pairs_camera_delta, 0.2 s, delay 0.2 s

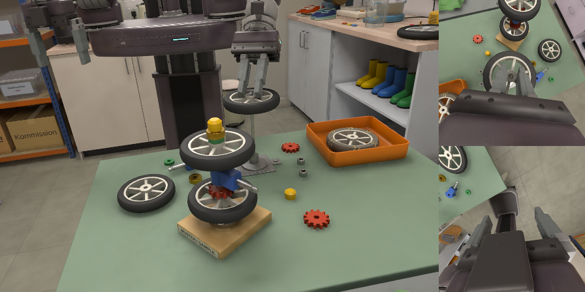R -354 -197 756, 9 89 45, -99 2 16, 94. L 63 -116 684, -16 97 -19, -93 -8 35, 23. Camera 394, -9 -89 -45

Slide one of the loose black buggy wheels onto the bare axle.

R: position x=+0 y=+0 z=+0 | L: position x=+7 y=+59 z=+30 rotation rx=+0.1 ry=+0.0 rz=+0.0 grip=-13
